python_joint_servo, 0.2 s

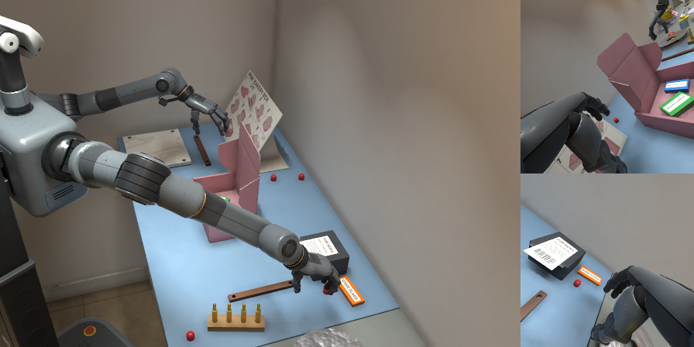R joints 46 122 -94 99 97 -11 27, 366 -720 996, 1 0 -100, 85 -53 1, 61, tips 17 8 124, 27 86 125, 6 86 125, -16 86 121. L joints 50 23 -37 86 65 -60 -19, 648 -65 1043, 11 -23 -97, -38 89 -26, 83, tips 16 4 123, 28 -96 125, 6 -97 124, -17 -96 121. Torso joints 729. Base. Camera -453 -1203 2059, 62 51 -60, 66 -75 4
right.servo_j([0.798, 2.130, -1.633, 1.733, 1.686, -0.192, 0.479])
right.gripper.move(0.061)
right.move_thumb(0.017, 0.008, 0.124)
right.move_index(0.027, 0.086, 0.125)
right.move_middle(0.006, 0.086, 0.125)
right.move_ring(-0.016, 0.086, 0.121)
left.servo_j([0.877, 0.395, -0.637, 1.497, 1.140, -1.047, -0.330])
left.gripper.move(0.083)
left.move_thumb(0.016, 0.004, 0.123)
left.move_index(0.028, -0.096, 0.125)
left.move_middle(0.006, -0.097, 0.124)
left.move_ring(-0.017, -0.096, 0.121)
torso.move(0.729)
base.move(0.000, 0.000, 0.000)

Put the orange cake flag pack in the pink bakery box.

right.servo_j([0.796, 2.021, -1.595, 1.628, 1.628, -0.230, 0.501])
right.move_ring(-0.017, 0.086, 0.121)
left.servo_j([0.882, 0.391, -0.639, 1.484, 1.143, -1.045, -0.335])
left.gripper.move(0.084)
left.move_thumb(0.017, 0.004, 0.123)
base.move(0.000, 0.000, -0.001)
